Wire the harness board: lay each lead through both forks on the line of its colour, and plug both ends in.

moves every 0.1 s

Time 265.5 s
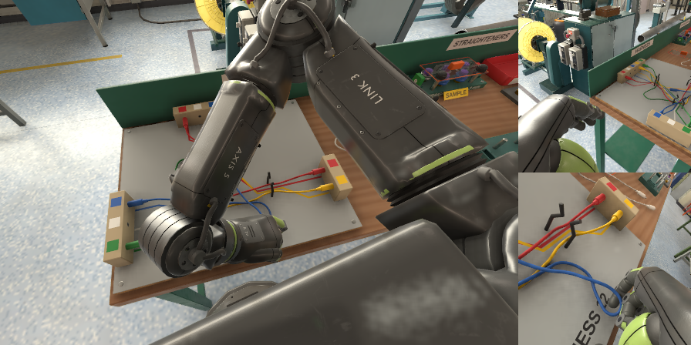C556 R499614289500600500593500536027t516518607i516576608m506543574r490540566l479539560e513536333 L360553281559580487470507405096t515512623i521394624m504394625r487393622l472396602e372526209 E477557

R502496500
R501495500
R501494500
R501490499
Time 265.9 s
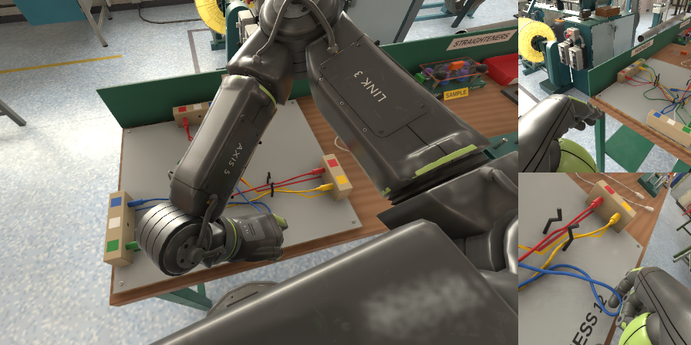C556 R499612289500600500593500536027t516518607i516576608m506543574r490540566l479539560e514535333 L360553281559580487470507405096t515512623i521394624m504394625r487393622l472396602e372526209 E477557

R501485499
R502481500
R502481500
R501486499i500500499
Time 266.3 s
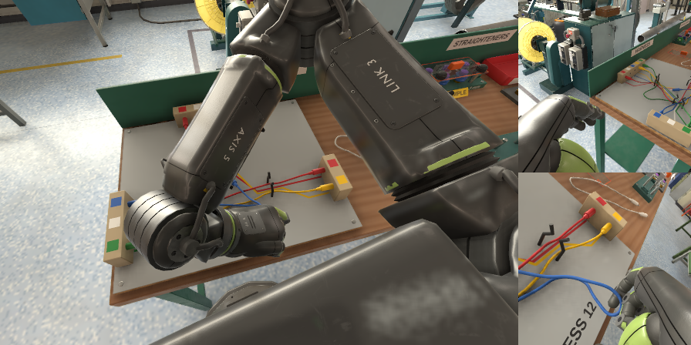C556 R499604289500600500593500536027t516518607i516576608m506543574r490540566l479539560e515530333 L360553281559580487470507405096t515512623i521394624m504394625r487393622l472396602e372526209 E477557

R501491499m500501500
hold
R502498500
hold
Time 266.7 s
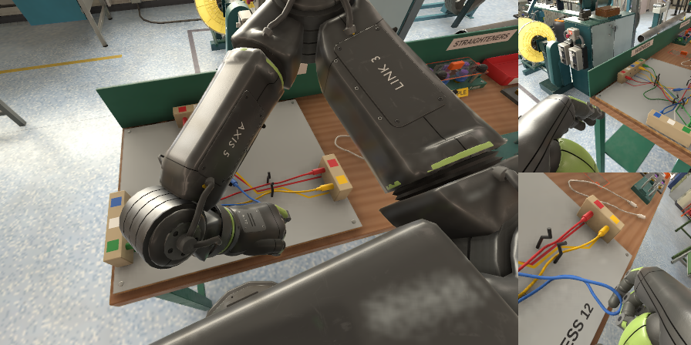C556 R499603289500600500593500536027t516518607i516576607m506544574r490540566l479539560e516529333 L360553281559580487470507405096t515512623i521394624m504394625r487393622l472396602e372526209 E477557

hold
Rt499495504i499506506
R502501500t499491511i499510513
R504503501500500502500t499490512
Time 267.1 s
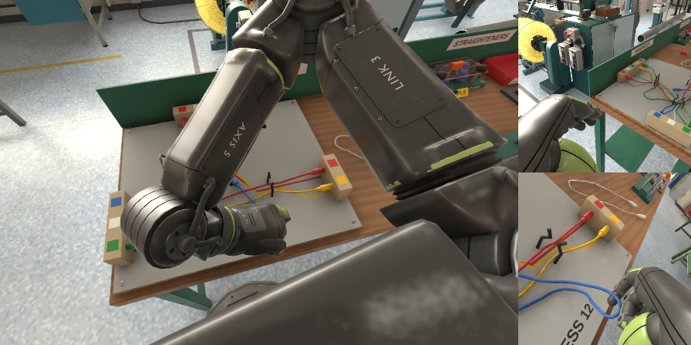C556 R499603289500600500593500536035t516513611i515582614m506544574r490540566l479539560e516529333 L360553281559580487470507405096t515512623i521394624m504394625r487393622l472396602e372526209 E477557

R505505501499500503500i500505506
R506506502499501503500i500501501
R507506503499501503500
R509505503499500503500
